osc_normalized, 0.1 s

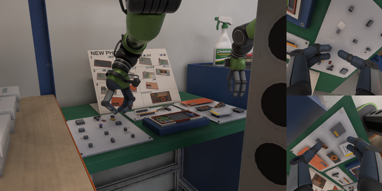R 298 -292 87, 0 0 -100, -87 50 0, 65, tips 0 -42 146, 12 40 147, -12 40 147. L 362 195 50, -1 3 -100, -40 91 3, 15, tips 0 16 129, 12 -16 130, -12 -16 130. Base. Camera -282 428 271, 87 -44 -23, -46 -89 -2

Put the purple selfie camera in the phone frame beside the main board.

[0.000, 0.000, 0.000, 0.000, 0.000, 0.000, -0.04, 0.000, 0.000, 0.000, 0.000, 0.000, 0.000, 0.000, 0.000, 0.000, 0.042, 0.078, 0.000, 0.002, 0.000, -0.043, 0.77, 0.000, 0.000, 0.000, 0.000, 0.000, 0.000, 0.000, 0.000, 0.000, 0.000, 0.000, 0.000]
